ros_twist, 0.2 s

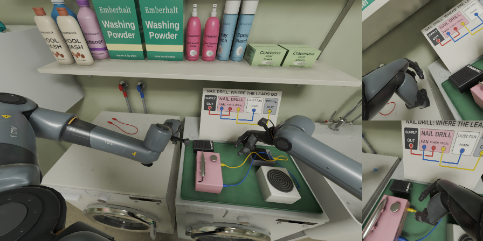R 546 -101 151, -35 46 -82, 93 10 -35, 16, tips 17 24 124, 26 69 125, 6 44 75, -13 41 67. L 538 180 151, 28 -5 -96, -94 -19 -27, 14, tips 17 -25 107, 26 -68 109, 6 -44 75, -13 -40 67. Base. Camera 130 26 629, 71 23 -66, 31 -95 0

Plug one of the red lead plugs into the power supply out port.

right_twist: {linear: {x: 0.002, y: -0.008, z: 0.032}, angular: {x: 0.00, y: 0.00, z: 0.00}}
right_gripper: {position: 0.016}
right_thumb: {thumb_x: 0.000, thumb_y: 0.000, thumb_z: 0.000}
right_index: {index_x: 0.000, index_y: 0.000, index_z: 0.000}
right_middle: {middle_x: 0.000, middle_y: 0.000, middle_z: 0.000}
right_ring: {ring_x: 0.000, ring_y: 0.000, ring_z: 0.000}
left_twist: {linear: {x: 0.053, y: 0.226, z: -0.045}, angular: {x: 0.04, y: 0.22, z: 0.01}}
left_gripper: {position: 0.014}
left_thumb: {thumb_x: 0.000, thumb_y: 0.000, thumb_z: 0.000}
left_index: {index_x: 0.000, index_y: 0.000, index_z: 0.000}
left_middle: {middle_x: 0.000, middle_y: 0.000, middle_z: 0.000}
left_ring: {ring_x: 0.000, ring_y: 0.000, ring_z: 0.000}
cmd_vel: {linear: {x: 0.000, y: 0.000}, angular: {z: 0.00}}
